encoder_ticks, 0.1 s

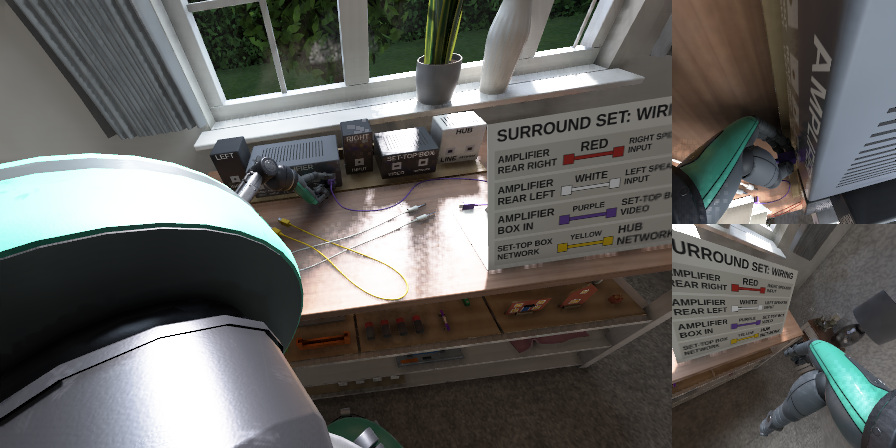R joints 49 -14 -19 107 -13 -114 15, 534 -41 258, 0 0 -100, 100 0 0, 96, tips 15 -12 123, 21 106 124, 4 106 125, -13 107 122, -28 104 102. L joints -6 41 37 81 76 -59 136, 469 620 53, 99 -7 -9, 10 6 99, 7, tips 13 -35 124, 25 -57 125, 7 -58 126, -10 -43 56, -22 -41 51. Torso joints 224. Base. Head 52 40. Camera 116 65 517, 38 60 -70, 77 -62 -12
2610,1893,1830,3261,1905,745,2222,96,15,-12,123,21,106,124,4,106,125,-13,107,122,-28,104,102,1978,2519,2474,2970,2911,1371,3592,7,13,-35,124,25,-57,125,7,-58,126,-10,-43,56,-22,-41,51,224,0,0,2048,2635,2500

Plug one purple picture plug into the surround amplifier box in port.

2611,1892,1828,3257,1904,747,2224,96,15,-12,123,21,106,124,4,106,125,-13,107,122,-28,104,102,1991,2528,2470,2951,2912,1375,3586,0,20,-73,103,20,-39,117,4,-36,113,-10,-43,56,-21,-41,52,224,0,0,2048,2635,2500
